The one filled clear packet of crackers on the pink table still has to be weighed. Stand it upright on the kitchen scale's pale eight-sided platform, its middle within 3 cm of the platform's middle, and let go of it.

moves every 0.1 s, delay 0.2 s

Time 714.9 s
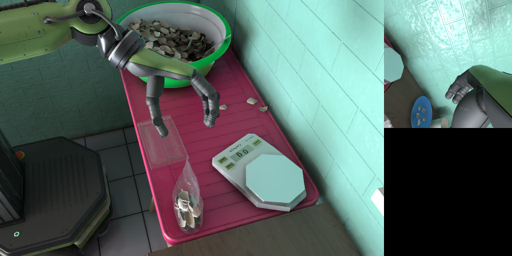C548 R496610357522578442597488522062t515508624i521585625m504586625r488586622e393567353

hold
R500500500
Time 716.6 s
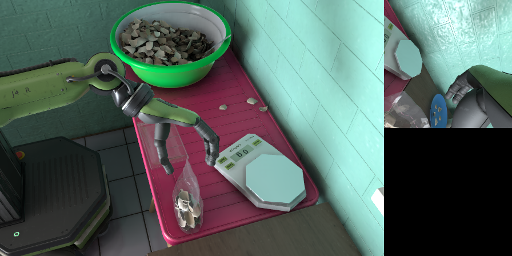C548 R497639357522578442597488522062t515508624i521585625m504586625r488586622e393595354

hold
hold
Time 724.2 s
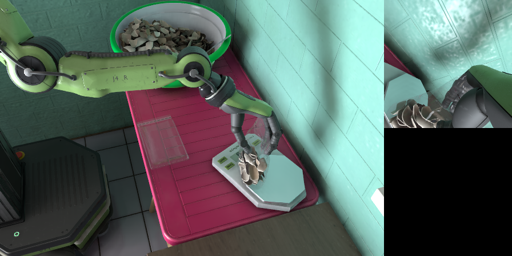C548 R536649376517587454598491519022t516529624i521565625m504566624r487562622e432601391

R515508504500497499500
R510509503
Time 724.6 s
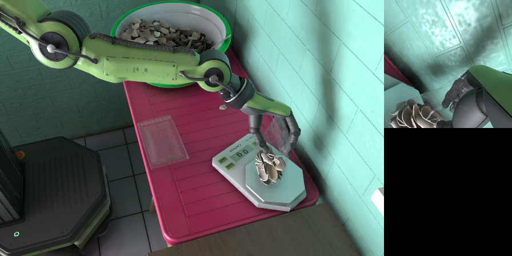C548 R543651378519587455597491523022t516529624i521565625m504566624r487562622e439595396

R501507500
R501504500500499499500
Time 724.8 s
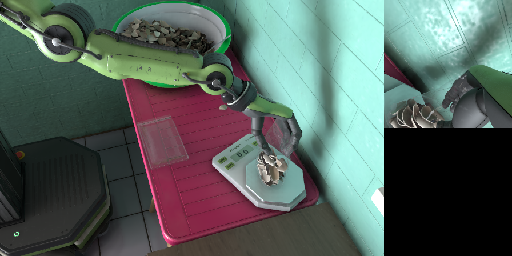C548 R544653378520587455597491524022t516529624i521565625m504566624r487562622e441592398

hold
R499501500500500500500
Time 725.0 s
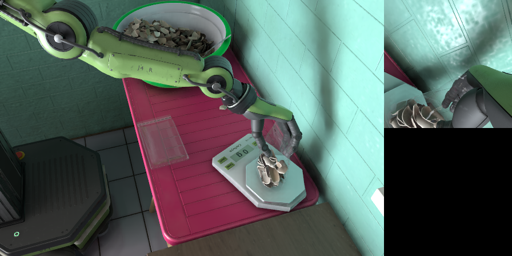C548 R544655378520587455596490525022t516529624i521565625m504566624r487562622e443590398

hold
hold
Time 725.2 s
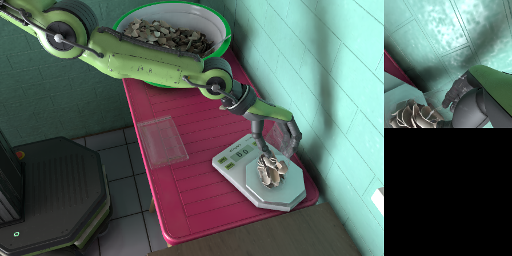C548 R544655378521587455596490525022t516529624i521565625m504566624r487562622e443591398

R500499500
hold
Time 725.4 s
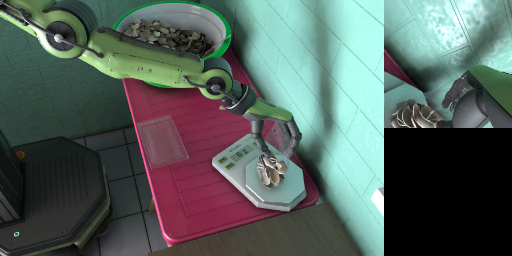C548 R544655378520587455596490525022t516529624i521565625m504566624r487562622e443591398

hold
hold
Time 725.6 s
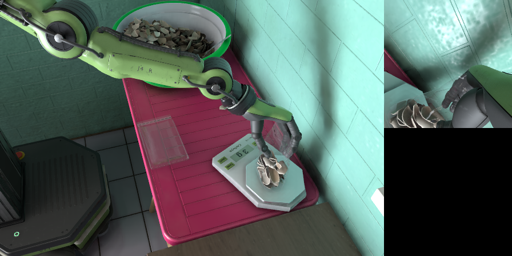C548 R544655378520587455596490525022t516529624i521565625m504566624r487562622e443591398

hold
hold
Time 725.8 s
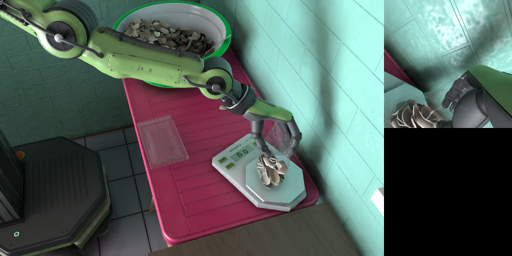C548 R544655378520587455596490525022t516529624i521565625m504566624r487562622e443591398

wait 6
Rm500499500
Rt499502500i499500500m500501501r500502500
Rt499496500i500505500m500505501r500507500
Rt499491500i500509500m500507500r501509499
Rt499491500i500508500m500507500r500510499
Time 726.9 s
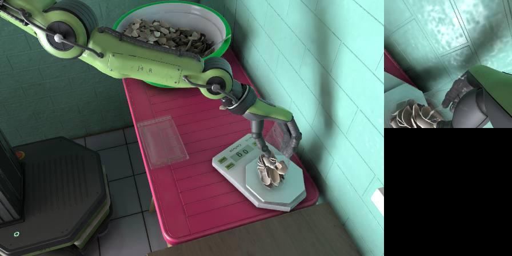C548 R544655378520587455596490525022t516529624i521565625m504567625r487563622e443591398

Rm500504500
Rt500498500
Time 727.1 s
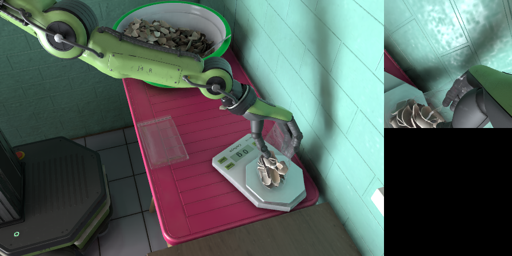C548 R544655378520587455596490525033t515523624i521571625m504572625r488570622e443591398

hold
Rt500497500i500503500m500503500r500503500
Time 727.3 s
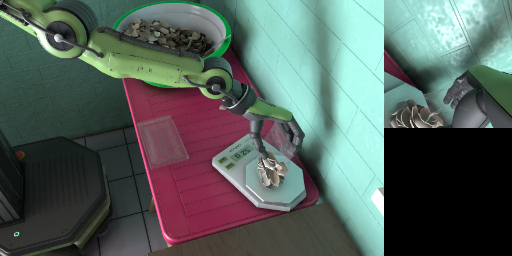C548 R544655378520587455596490525040t515519624i521574625m504574625r487574621e443591398

R500497500t500489500i500511500m500511500r500511500
R500492500499500500500i500510500
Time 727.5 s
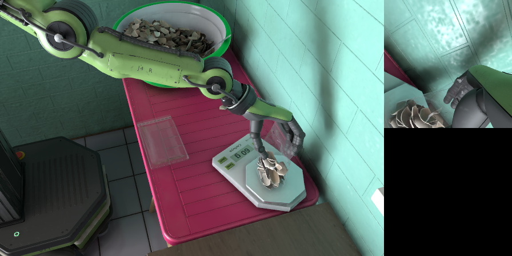C548 R544655378520587455596490525040t515519624i521575625m504574625r487575621e443591398

R500482500
R499472501498500499500
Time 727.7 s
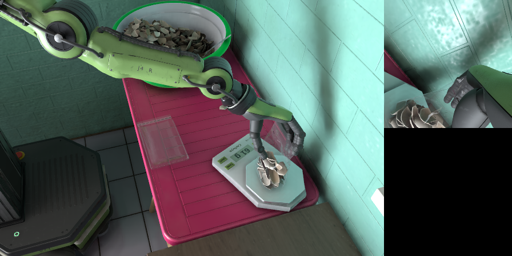C548 R544654378520587455596491525052t515513624i521581625m504581625r487581621e442591398

R498460501497500499500
R495454502497500499500
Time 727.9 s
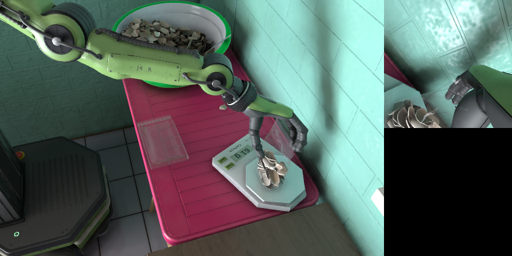C548 R544650378520586454596491525061t515509624i521585625m504585625r487585621e440594396

R488456504497501499500
R479465506
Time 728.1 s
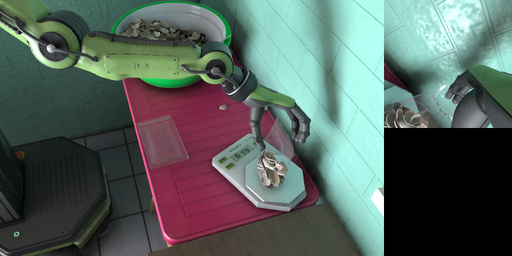C548 R544641378521585452596490525061t515508624i521585625m504585625r487586621e437596394

R474475508498500500500
R474482508498500500500
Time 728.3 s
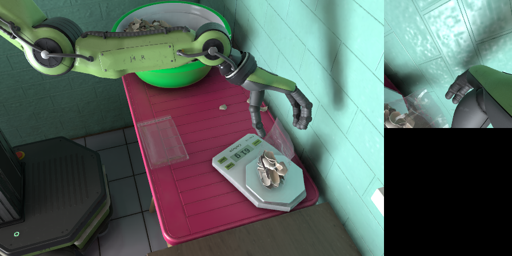C548 R541632379521584450596490525061t515508624i521585625m504585625r487586621e434599391

R479489506
R485493504
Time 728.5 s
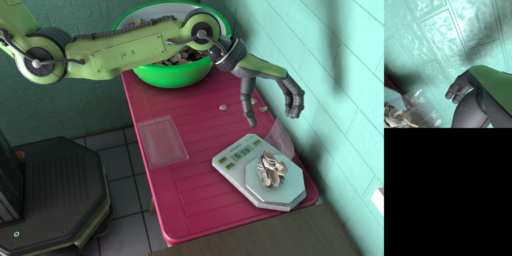C548 R535628381522583449596490525062t515508624i521585625m504585625r487586621e429602389

R492497503
hold
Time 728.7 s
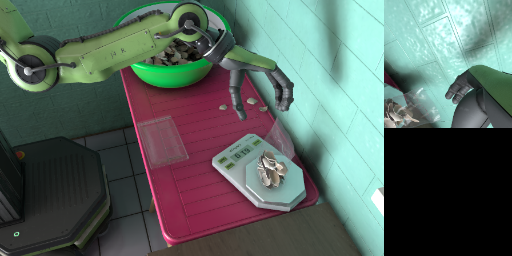C548 R531626382522583449596490525062t515508624i521585625m504585625r487586621e427603387

hold
hold
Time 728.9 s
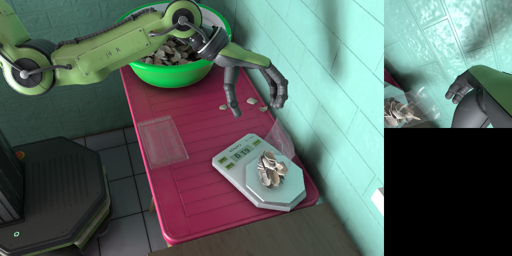C548 R530625382521583449596490525062t515508624i521585625m504585625r487586621e427604387

hold
hold
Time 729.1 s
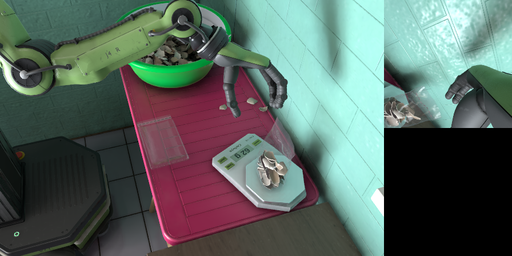C548 R530625382521583449596491525062t515508624i521585625m504585625r487586621e427603387

hold
hold
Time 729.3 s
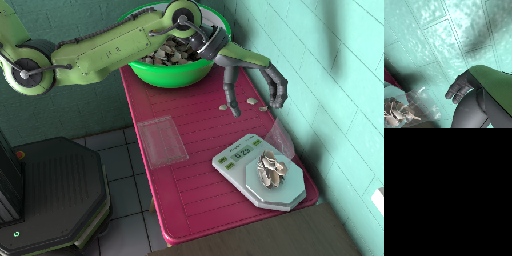C548 R530625382521583449596491525062t515508624i521585625m504585625r487586621e427603387

hold
hold
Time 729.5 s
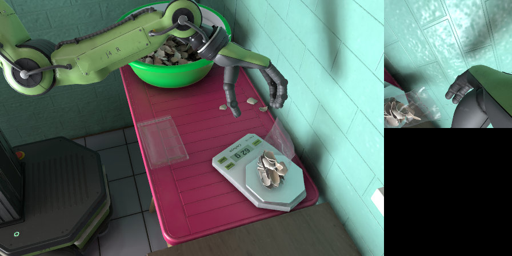C548 R530625382521583449596491525062t515508624i521585625m504585625r487586621e427603387

hold
hold
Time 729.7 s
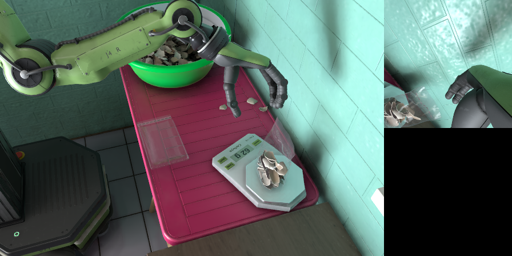C548 R530625382521583449596491525062t515508624i521585625m504585625r487586621e427603387

done
